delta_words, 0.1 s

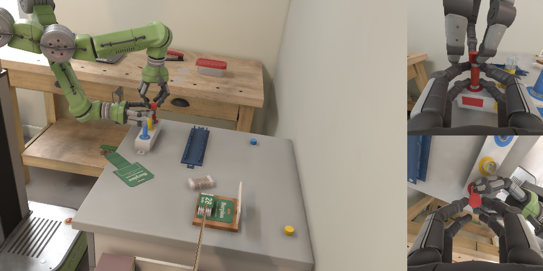R -124 565 1197, -4 99 10, -93 0 -37, 20, tips 18 -18 147, 18 18 147, -18 15 146, -18 -14 146. L -122 611 1181, 100 0 3, 3 0 -100, 11, tips 18 14 146, 18 -13 146, -18 -13 146, -18 13 146. Base. Camera 679, 6 50 87, 99 -11 0

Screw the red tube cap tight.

R right 0 close 17t500519492i500473487m500478489r500522489 L right 0 close 11t500482491i500526487m500528485r500472485 B500500500
